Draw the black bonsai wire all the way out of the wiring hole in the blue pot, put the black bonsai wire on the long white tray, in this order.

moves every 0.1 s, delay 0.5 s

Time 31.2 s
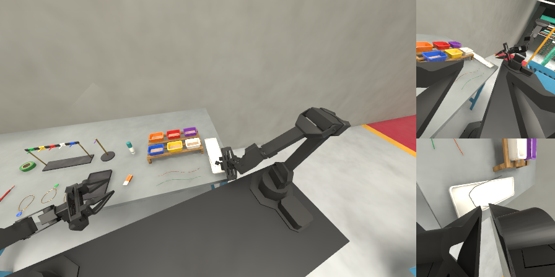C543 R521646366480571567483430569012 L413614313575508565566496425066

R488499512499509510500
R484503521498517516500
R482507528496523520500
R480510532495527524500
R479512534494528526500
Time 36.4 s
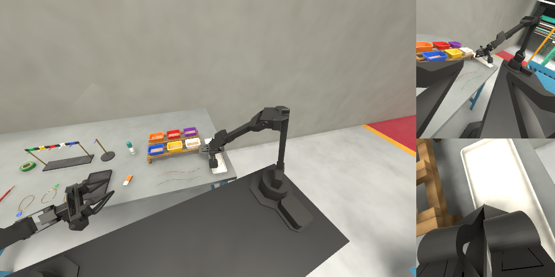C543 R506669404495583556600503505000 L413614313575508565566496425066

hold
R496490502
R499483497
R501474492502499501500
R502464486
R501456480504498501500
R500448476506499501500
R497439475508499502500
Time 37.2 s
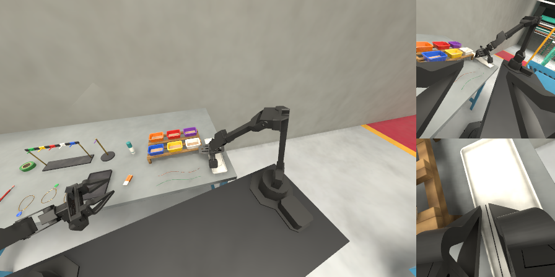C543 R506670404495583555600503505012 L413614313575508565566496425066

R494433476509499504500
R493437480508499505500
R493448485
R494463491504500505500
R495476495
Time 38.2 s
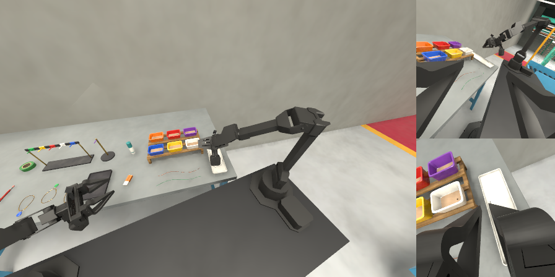C543 R507641391494577564600502506012 L413614313575508565566496425066

hold
hold
hold
hold
hold
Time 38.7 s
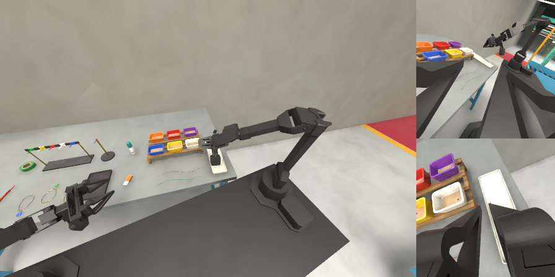C543 R507640391494577564600503506012 L413614313575508565566496425066

hold
hold
hold
hold
hold
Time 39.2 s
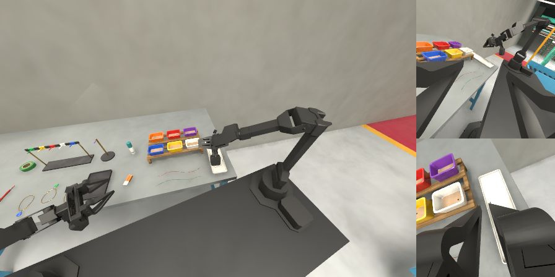C543 R507640391494577564600503506012 L413614313575508565566496425066

done
